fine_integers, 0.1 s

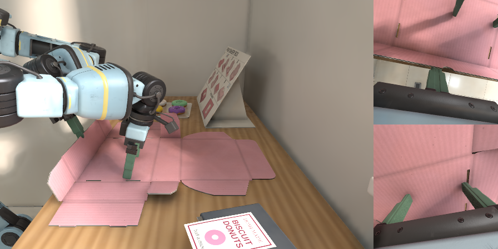R 581 -77 17, -24 0 -97, -2 -100 0, 110. L 424 10 57, 39 -1 -92, -2 -100 0, 0. Base. Camera 714 -726 368, 2 94 -35, 100 -2 0
58129,-7694,1683,31166,-247,-3822,10959,42405,986,5677,30709,-226,6272,0,0,0,0

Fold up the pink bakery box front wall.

57793,-7859,728,30815,-138,-3970,11000,46018,1006,6128,30530,-154,7132,0,-6,-2,0
